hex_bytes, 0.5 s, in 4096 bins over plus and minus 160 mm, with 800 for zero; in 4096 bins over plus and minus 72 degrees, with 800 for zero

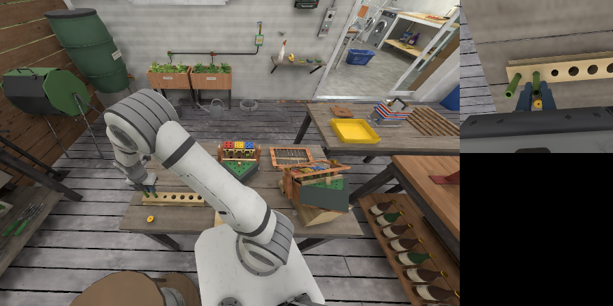R -381 682 342, 0 100 0, 100 0 -3, 14. Base. Head -17 50. Camera 789, 0 76 65, 100 0 0

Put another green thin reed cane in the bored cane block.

80380071F800800800EB0800800800800800
